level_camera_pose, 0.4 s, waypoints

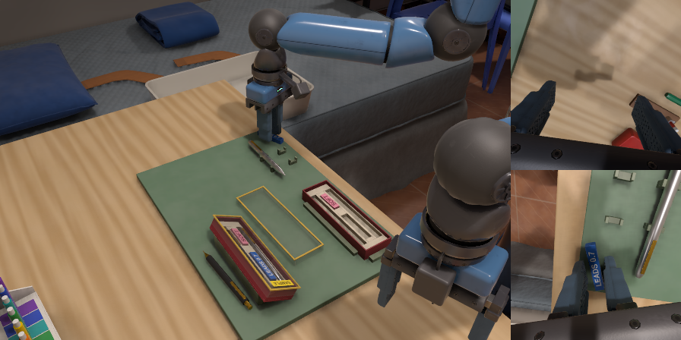R 16 564 848, 0 100 0, -62 0 -78, 23. L 186 476 326, 0 100 0, 77 0 -64, 94. Camera 597, -2 62 78, 100 3 0
R504641462500600500438500422023 L547619331500600500577500436094

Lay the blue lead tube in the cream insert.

R504642462500600500438500422009
